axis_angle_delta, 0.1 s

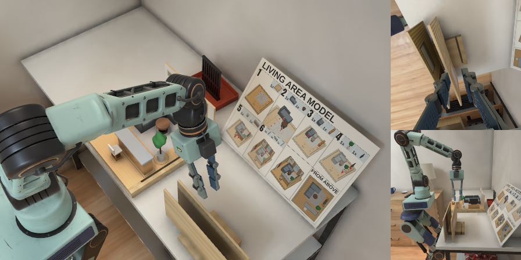R 344 -255 218, -2 -31 -95, 99 -10 1, 27. Base. Camera -66 -618 1143, 43 43 -79, 72 -70 1

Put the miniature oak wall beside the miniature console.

position: -2.3 -2.8 -2.0; rotation: -0.94 0.34 0.00 1.7
base: 0.0 0.0 0.0
